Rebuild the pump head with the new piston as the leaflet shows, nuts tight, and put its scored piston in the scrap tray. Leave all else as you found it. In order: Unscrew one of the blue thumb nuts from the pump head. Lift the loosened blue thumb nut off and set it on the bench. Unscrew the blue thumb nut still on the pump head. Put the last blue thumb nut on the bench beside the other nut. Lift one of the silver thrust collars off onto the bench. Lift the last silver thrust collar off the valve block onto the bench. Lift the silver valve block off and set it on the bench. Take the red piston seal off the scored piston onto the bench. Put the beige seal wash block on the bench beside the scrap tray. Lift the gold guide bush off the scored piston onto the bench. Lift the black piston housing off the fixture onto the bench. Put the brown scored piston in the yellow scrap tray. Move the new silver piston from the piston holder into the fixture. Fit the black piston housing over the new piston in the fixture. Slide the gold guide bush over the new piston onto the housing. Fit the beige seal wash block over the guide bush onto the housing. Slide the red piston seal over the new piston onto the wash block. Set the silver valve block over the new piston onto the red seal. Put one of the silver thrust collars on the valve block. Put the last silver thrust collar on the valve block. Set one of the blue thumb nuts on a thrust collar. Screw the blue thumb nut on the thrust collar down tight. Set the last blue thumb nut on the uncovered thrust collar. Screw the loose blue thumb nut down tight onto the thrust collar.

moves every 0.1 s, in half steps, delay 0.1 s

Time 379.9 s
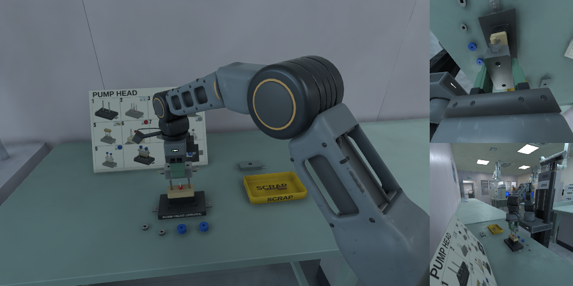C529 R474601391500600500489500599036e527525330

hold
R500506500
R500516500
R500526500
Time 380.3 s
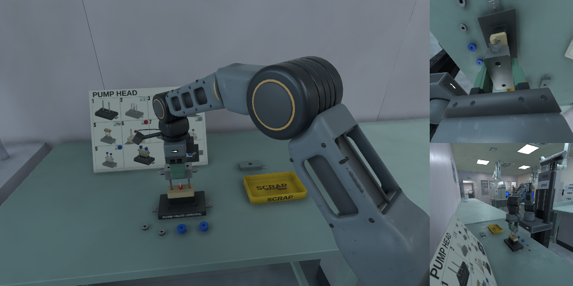C529 R473603391500600500489500599036e527526330

R500532500
R502534500
R502532498
R502526498
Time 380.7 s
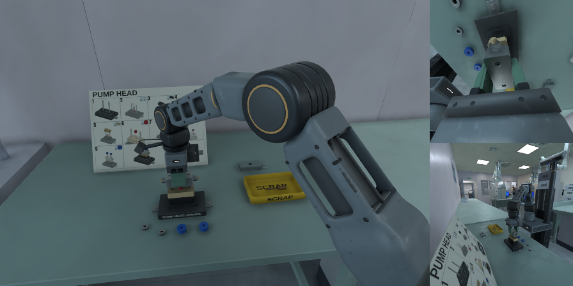C529 R474611391500600500489500599036e526528332

R500522500
R500522500
R500526500
R502524500
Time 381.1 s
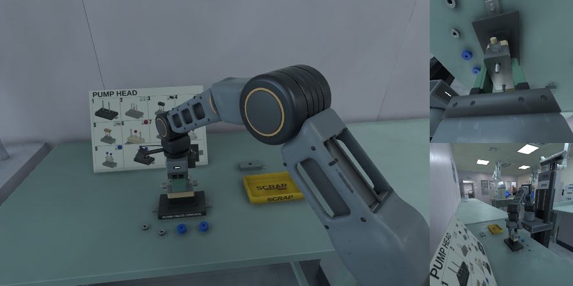C529 R473613391500600500489500599036e525529333

R502528500
R502530500
hold
hold
R502532500
R502536500
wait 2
R502530500
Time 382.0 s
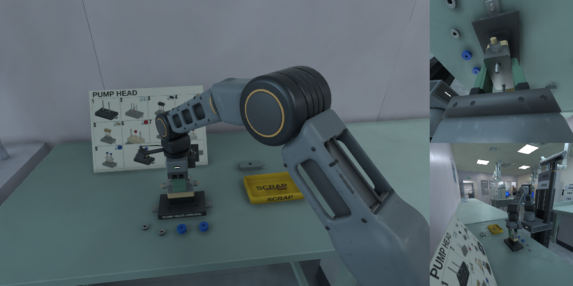C529 R473613391500600500489500599036e525529333

R502524500
R502518500
R502510500
R502504500
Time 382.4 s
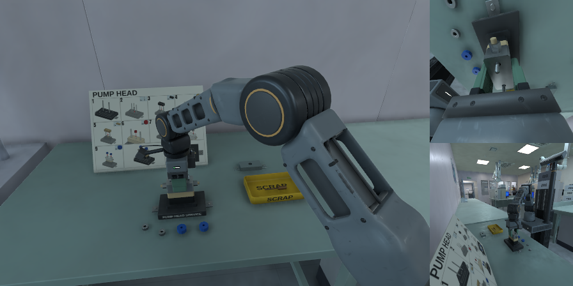C529 R473613391500600500489500599036e525529333

R502502500500500500510
R502502500500500500506
hold
hold
hold
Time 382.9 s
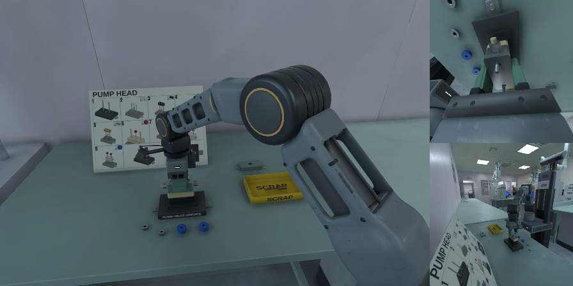C529 R474613391500600500489500599042e525529333

hold
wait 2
R500480500
R500460500
R500450498
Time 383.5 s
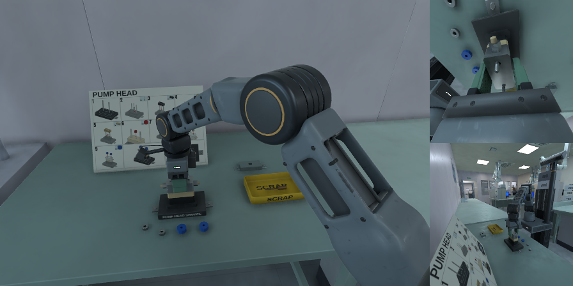C529 R474611391500600500489500599042e526528332

R497448496
R480448483
R462452467
R443478453
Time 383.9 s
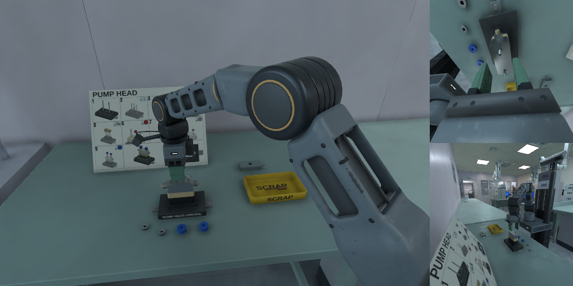C529 R471600389500600500489500599042e526525328

R435506443500500500488
R436534446
R444554451
R453572460
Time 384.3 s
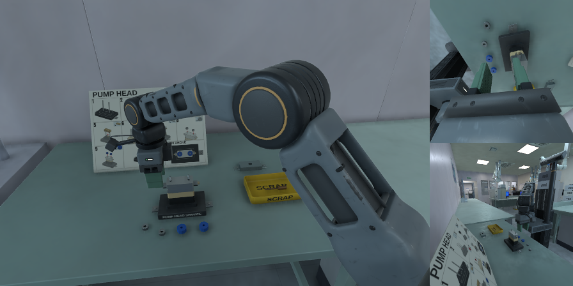C529 R458603377500600500489500599042e519528325

R464582469500500500500
R476586481
R485584488
R493568493
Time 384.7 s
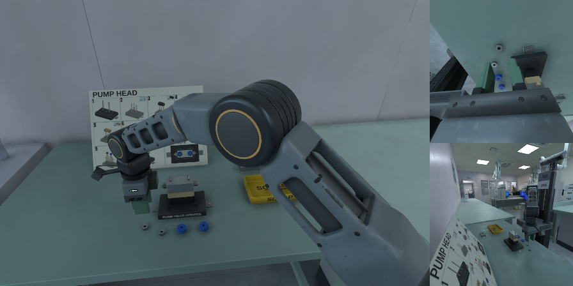C529 R450620371500600500489500599030e512535326

R496548498
R500524500
R500508500
hold
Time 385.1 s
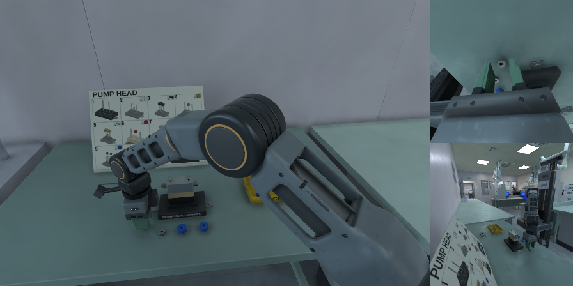C529 R450629370500600500489500599030e510538327

hold
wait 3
R500510500
R502522500
R502524500
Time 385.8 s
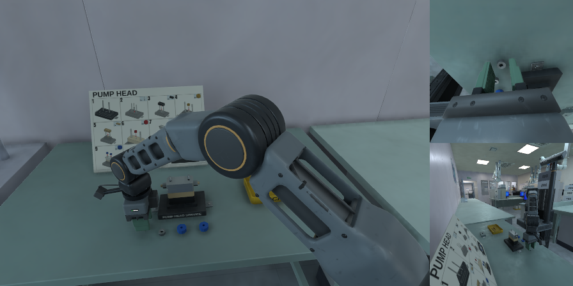C529 R450631370500600500489500599030e510539327

R500518500
R500510500
hold
hold
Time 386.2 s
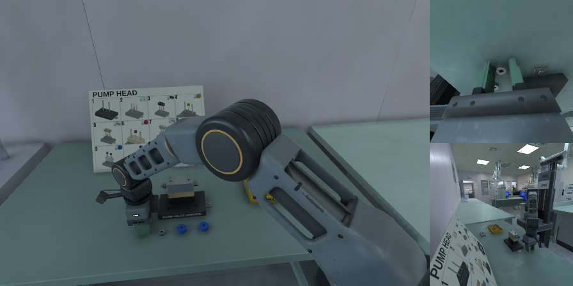C529 R450634370500600500489500599030e509540328

R500500500500500500470
hold
hold
hold
hold
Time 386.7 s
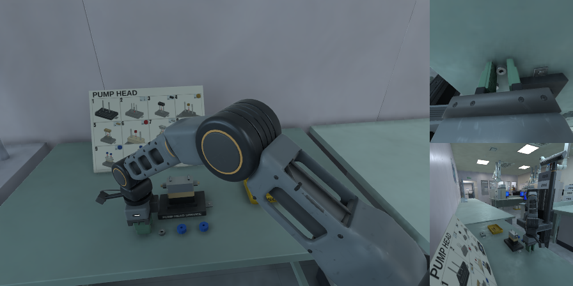C529 R450634370500600500489500599018e509540328

hold
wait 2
R500492500
R500478500
R504452502
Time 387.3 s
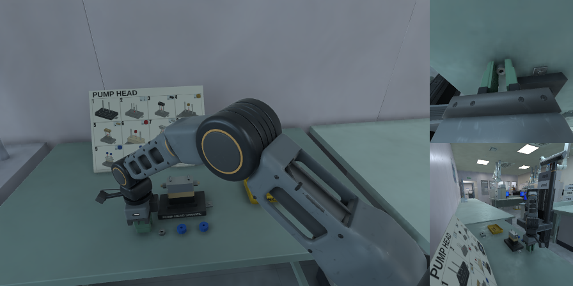C529 R450632371500600500489500599017e510539328

R507428505
R514412514
R521410525
R532418536
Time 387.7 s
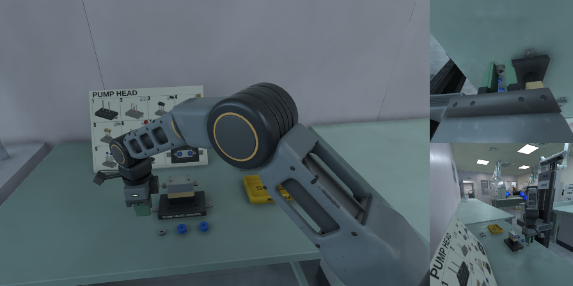C529 R453614374500600500489500599017e515532326

R540428547
R551444559
R555464563
R546486552
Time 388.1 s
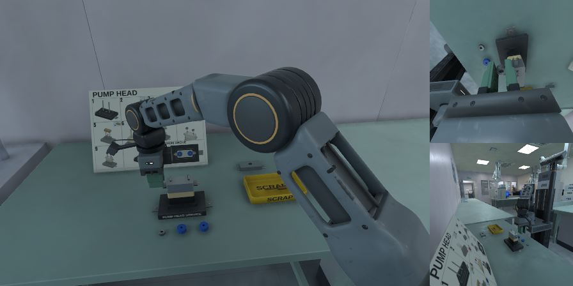C529 R463602385500600500489500599017e522528329

R532500536
R516504518
hold
hold
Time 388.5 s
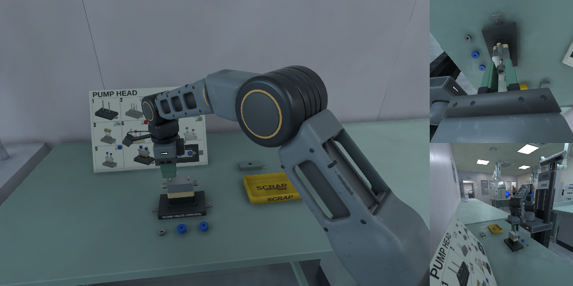C529 R467602390500600500489500599017e523529331

hold
R500508500
R500516500
R500520500
R500522500
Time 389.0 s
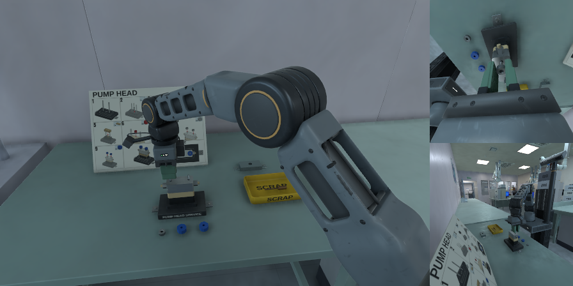C529 R467604390500600500489500599017e523529331

R500520500
R500516500
R500508500
hold
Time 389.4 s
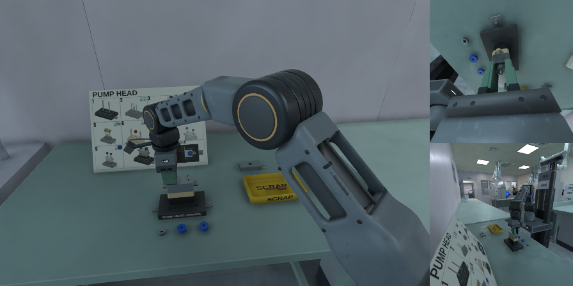C529 R467608390500600500489500599017e522530332

hold
R500502500500500500510
R500502500500500500507
hold
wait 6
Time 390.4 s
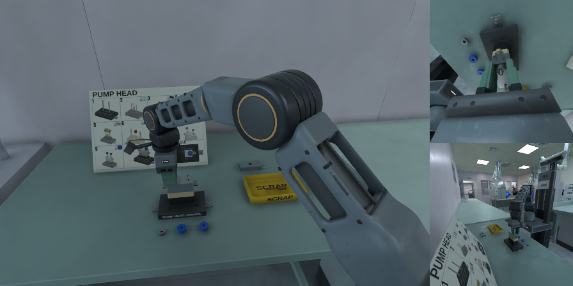C529 R467608390500600500489500599024e522530332

hold
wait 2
R500478500
R501460494500500500506
R496466467
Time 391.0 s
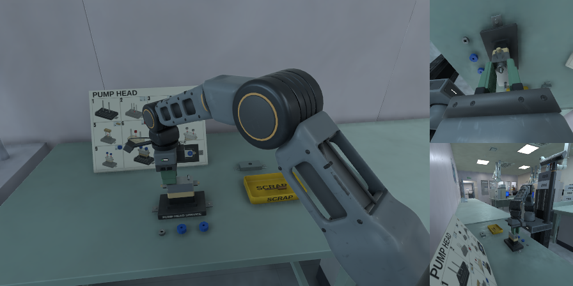C529 R467604390500600500489500599024e523529331

R490490438
R483516423
R485538424
R488558436
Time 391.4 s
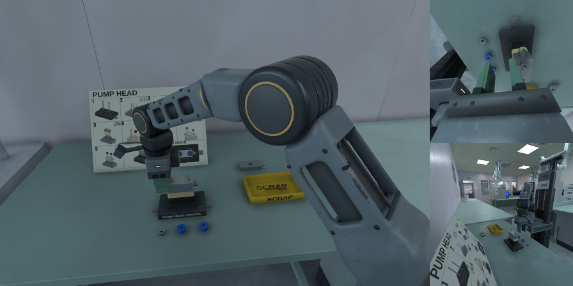C529 R464607375500600500489500599030e523524324

R490570448
R493580463
R495580475
R498564488
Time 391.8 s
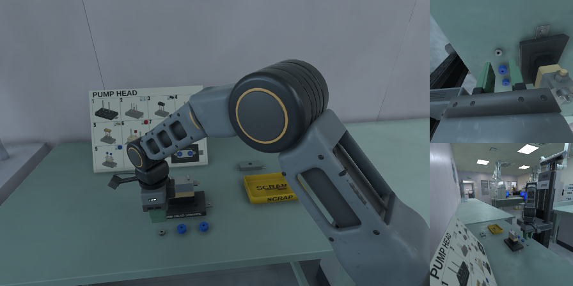C529 R462623366500600500489500599030e519527323

R500542496
R500522500
hold
R500500500
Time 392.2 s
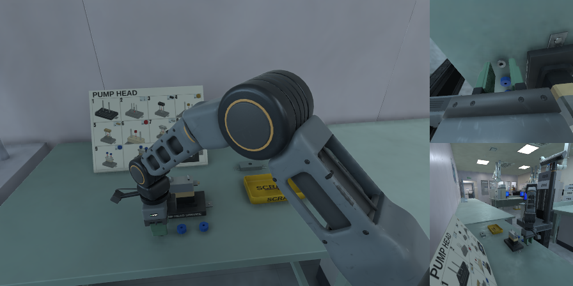C529 R462629366500600500489500599030e517529324

hold
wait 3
R500510500
R500522500
R500524500
